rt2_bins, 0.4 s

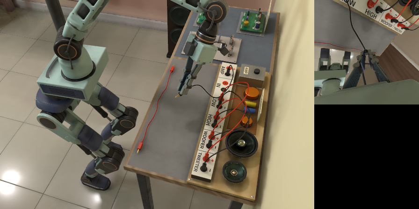R 514 -124 1023, -27 -37 -89, 58 -80 15, 11. Base. Camera 630 -831 1801, -19 61 -77, 97 24 -5

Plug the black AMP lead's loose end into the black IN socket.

0 153 165 178 148 86 105 255 128 128 128
